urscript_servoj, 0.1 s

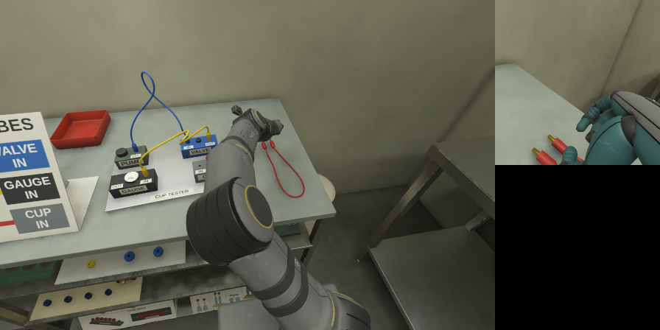R joints -60 40 -69 98 -1 29 92, 601 -24 74, 50 7 -86, 28 -95 9, 12, tips 14 22 90, 14 57 92, 6 36 63. Torso joints 435. Base. Head -10 46. Camera 19 145 558, 68 -12 -72, -17 -98 0
servoj([-1.0543, 0.6931, -1.2103, 1.7148, -0.0159, 0.4989, 1.6091])
rq_move(216)
set_thumb([0.014, 0.022, 0.090])
set_index([0.014, 0.057, 0.092])
set_middle([0.006, 0.036, 0.063])
set_torso([0.435])
set_base([0.000, 0.000, 0.0000])
set_head([-0.1757, 0.8028])

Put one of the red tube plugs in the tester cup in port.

servoj([-1.0285, 0.7523, -1.1694, 1.7621, 0.0098, 0.4138, 1.6376])
rq_move(214)
set_thumb([0.014, 0.021, 0.090])
set_middle([0.006, 0.036, 0.062])
set_base([0.000, 0.000, 0.0001])
set_head([-0.1741, 0.8019])
